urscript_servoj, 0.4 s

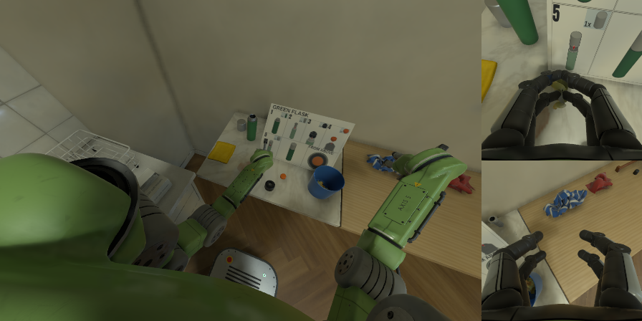R joints 20 -20 88 50 146 88 -105, 607 -429 293, 60 -37 -71, -53 -85 0, 56, tips 18 -36 147, 18 36 146, -18 35 146, -18 -35 146. L joints -17 -10 48 58 -3 -64 136, 650 95 87, 70 7 -71, 11 -99 0, 0, tips 18 4 146, 18 -5 148, -18 -8 143, -18 7 143. Torso joints 741. Base. Camera 101 25 797, 54 20 -82, 35 -94 0
servoj([0.3511, -0.3478, 1.5393, 0.8691, 2.5407, 1.5327, -1.8269]) # right
rq_move(143) # right
set_thumb([0.018, -0.036, 0.147]) # right
set_index([0.018, 0.036, 0.146]) # right
set_middle([-0.018, 0.035, 0.146]) # right
set_ring([-0.018, -0.035, 0.146]) # right
servoj([-0.3002, -0.1745, 0.8373, 1.0055, -0.0489, -1.1140, 2.3800]) # left
rq_move(255) # left
set_thumb([0.018, 0.004, 0.146]) # left
set_index([0.018, -0.005, 0.148]) # left
set_middle([-0.018, -0.008, 0.143]) # left
set_ring([-0.018, 0.007, 0.143]) # left
set_torso([0.741])
set_base([0.000, 0.000, 0.0000])

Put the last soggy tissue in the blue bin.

rq_move(142) # right
set_thumb([0.018, -0.036, 0.146]) # right
set_index([0.018, 0.036, 0.147]) # right
set_middle([-0.018, 0.036, 0.147]) # right
set_ring([-0.018, -0.036, 0.147]) # right
servoj([-0.4615, -0.1547, 0.9074, 1.0128, 0.0115, -1.2282, 2.3732]) # left
set_thumb([0.018, -0.028, 0.124]) # left
set_index([0.018, 0.040, 0.110]) # left
set_middle([-0.018, 0.027, 0.118]) # left
set_ring([-0.018, -0.029, 0.117]) # left
set_base([0.000, 0.000, 0.0003])
